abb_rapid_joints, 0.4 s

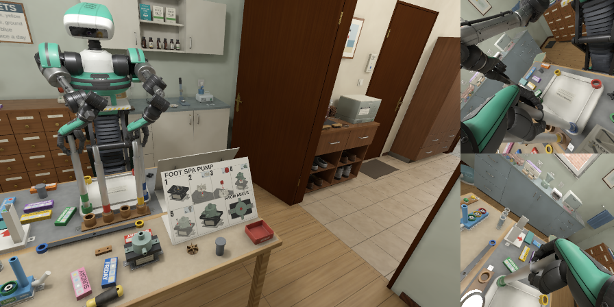R joints 53 -21 0 55 -53 -115 93, 562 -140 323, 1 -1 -100, -9 -100 1, 20, tips 16 29 124, 24 65 125, 7 62 125, -10 43 56, -22 42 51. L joints 75 9 -50 28 86 -99 -99, 566 102 322, 1 0 -100, 43 90 0, 20, tips 15 -28 124, 24 -63 125, 5 -62 125, -10 -43 56, -22 -42 51. Torso joints 417. Base. Camera 1572 -29 772, -77 46 -44, 48 87 8
T_ROB_R: MoveAbsJ [52.7,-21.5,-0.4,54.6,-53.1,-115.4,92.9], vmax, fine, tool0;
T_ROB_R: g_MoveTo 19.6;
T_ROB_R: Set_thumb [15.6,28.9,124.0];
T_ROB_R: Set_index [24.1,64.6,125.2];
T_ROB_R: Set_middle [6.8,62.4,125.2];
T_ROB_R: Set_ring [-10.2,42.9,55.6];
T_ROB_R: Set_little [-21.9,41.6,50.9];
T_ROB_L: MoveAbsJ [74.6,8.6,-49.8,28.4,86.1,-99.2,-98.8], vmax, fine, tool0;
T_ROB_L: g_MoveTo 19.6;
T_ROB_L: Set_thumb [15.1,-27.6,124.1];
T_ROB_L: Set_index [23.7,-62.9,124.8];
T_ROB_L: Set_middle [5.5,-61.5,124.9];
T_ROB_L: Set_ring [-10.1,-43.1,56.0];
T_ROB_L: Set_little [-22.2,-41.8,50.6];
Set_torso [417.3];
Set_base [0.0,0.0,0.0];

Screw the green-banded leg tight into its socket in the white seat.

T_ROB_R: MoveAbsJ [52.8,-21.5,-0.3,54.4,-52.9,-115.3,93.0], vmax, fine, tool0;
T_ROB_R: g_MoveTo 19.5;
T_ROB_R: Set_thumb [15.6,27.6,124.0];
T_ROB_R: Set_index [24.0,65.7,125.2];
T_ROB_R: Set_middle [6.5,63.3,125.2];
T_ROB_R: Set_ring [-10.6,42.4,56.0];
T_ROB_R: Set_little [-21.5,41.6,51.0];
T_ROB_L: MoveAbsJ [74.7,8.4,-49.8,27.8,86.0,-99.0,-99.0], vmax, fine, tool0;
T_ROB_L: g_MoveTo 19.4;
T_ROB_L: Set_thumb [15.1,-26.5,124.1];
T_ROB_L: Set_index [23.7,-64.0,124.8];
T_ROB_L: Set_middle [5.5,-62.6,124.9];
T_ROB_L: Set_ring [-10.2,-43.3,55.9];
T_ROB_L: Set_little [-21.8,-41.8,50.5];
Set_base [0.1,-0.2,0.0];
